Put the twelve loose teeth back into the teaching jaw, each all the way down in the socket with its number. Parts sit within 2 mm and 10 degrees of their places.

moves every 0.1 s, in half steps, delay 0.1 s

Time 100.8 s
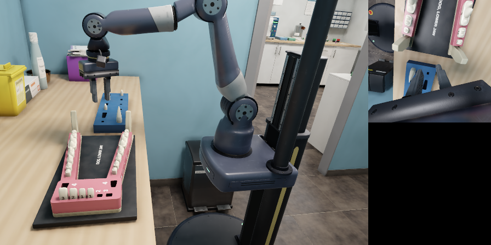C525 R435580447500600500420500440031e517500458

R477504605500538500500
R478508602503538501500
R479514604503534501500
R479516604500530500500
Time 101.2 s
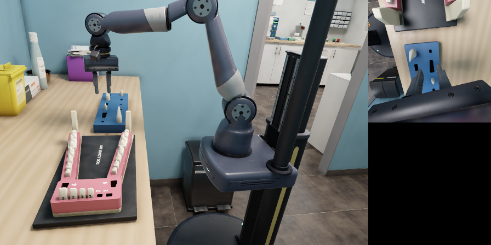C525 R430581469500600500406500465031e512502466

R482524590500522500500
R486530567503512501500
R491530540
R497526516500500500500
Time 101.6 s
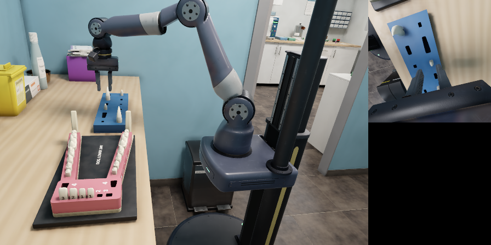C525 R425587489500600500402500482031e506506473

R501516504
hold
R502498499
hold
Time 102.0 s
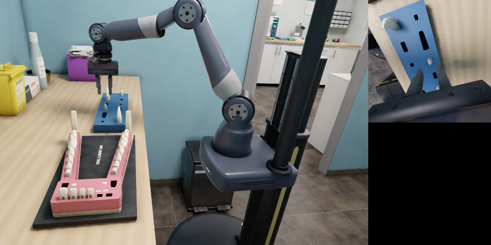C525 R425591491500600500402500482031e505507474

hold
hold
R501498497
R503498497
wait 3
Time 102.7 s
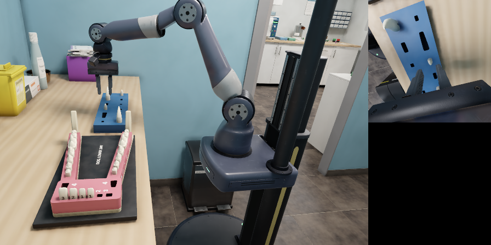C525 R425590491500600500402500482031e505507474

R500510500
R500522500
R500536500
R500542500
R500544500
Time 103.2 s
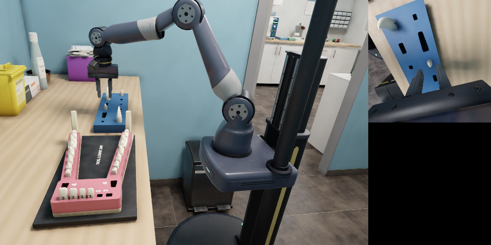C525 R425595491500600500402500482031e503508474

R500540500
R503532501
R503524501
R502514499
